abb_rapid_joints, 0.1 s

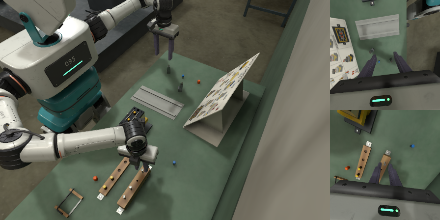R joints 103 22 -110 75 -74 79 -56, 547 -129 97, 0 0 -100, 96 26 0, 26. L joints 119 79 -94 117 -73 109 -48, 345 371 228, 0 0 -100, -100 -1 0, 65. Torso joints 372. Base. Camera 781 -351 882, -31 52 -80, 86 52 1
T_ROB_R: MoveAbsJ [103.1,22.0,-109.9,74.8,-74.2,79.0,-56.2], vmax, fine, tool0;
T_ROB_R: g_MoveTo 26.5;
T_ROB_L: MoveAbsJ [119.4,79.0,-94.4,117.5,-73.2,108.9,-48.2], vmax, fine, tool0;
T_ROB_L: g_MoveTo 64.6;
Set_torso [372.2];
Set_base [0.0,0.0,0.0];

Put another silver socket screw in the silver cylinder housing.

T_ROB_R: MoveAbsJ [102.0,22.1,-110.3,75.1,-75.0,77.9,-55.9], vmax, fine, tool0;
Set_base [-0.2,0.0,0.0];
